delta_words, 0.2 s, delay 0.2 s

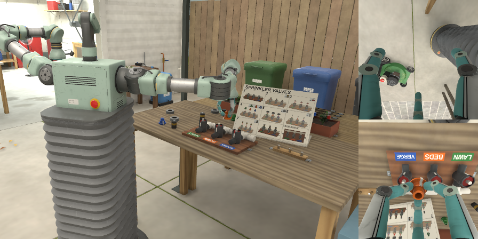R 262 474 1496, 0 100 0, -28 0 96, 26, tips 0 -20 145, 18 11 146, -19 10 145. L -697 331 1749, 0 100 0, 97 0 -24, 142, tips 0 82 147, 71 -41 147, -71 -41 147. Base. Camera 644, 1 32 95, 100 -2 0

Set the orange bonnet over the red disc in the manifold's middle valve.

R left 31 down 29 away 59 ccw 17 tipleft 1 close 15t500513494i483491491m516491492 L right 0 B500500500
